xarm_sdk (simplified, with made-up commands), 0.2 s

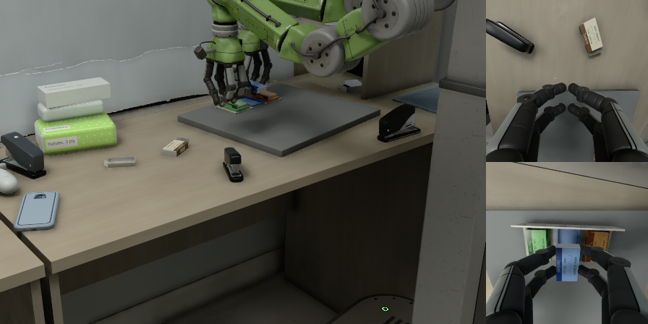R 572 -40 80, 0 -1 -100, 2 -100 1, 31, tips 19 -22 146, 18 25 147, -18 23 147, -18 -24 146. L 440 200 120, 0 0 -100, 100 -5 0, 2, tips 18 9 146, 18 -9 147, -18 -9 147, -18 9 146. Base. Camera -645 1334 625, 62 -68 -39, -74 -67 1
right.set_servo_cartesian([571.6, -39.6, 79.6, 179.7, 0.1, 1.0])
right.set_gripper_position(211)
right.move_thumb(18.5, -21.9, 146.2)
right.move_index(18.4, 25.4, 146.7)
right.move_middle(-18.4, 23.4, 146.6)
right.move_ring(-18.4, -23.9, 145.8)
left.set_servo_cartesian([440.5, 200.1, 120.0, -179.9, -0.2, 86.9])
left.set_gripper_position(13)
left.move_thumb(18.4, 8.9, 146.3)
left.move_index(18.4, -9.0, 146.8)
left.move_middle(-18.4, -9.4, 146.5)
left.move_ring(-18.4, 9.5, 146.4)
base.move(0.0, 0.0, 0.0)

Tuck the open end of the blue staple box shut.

right.set_servo_cartesian([575.3, -39.7, 74.9, 179.7, 0.1, 1.0])
right.set_gripper_position(111)
right.move_thumb(18.5, -13.3, 143.6)
right.move_index(18.4, 12.6, 142.9)
right.move_middle(-18.4, 10.4, 142.6)
right.move_ring(-18.4, -10.2, 141.2)
left.set_gripper_position(15)
left.move_thumb(18.4, 9.1, 146.4)
left.move_index(18.4, -9.3, 146.9)
left.move_middle(-18.4, -9.6, 146.6)
left.move_ring(-18.4, 9.7, 146.5)
base.move(-0.1, 0.0, 0.0)
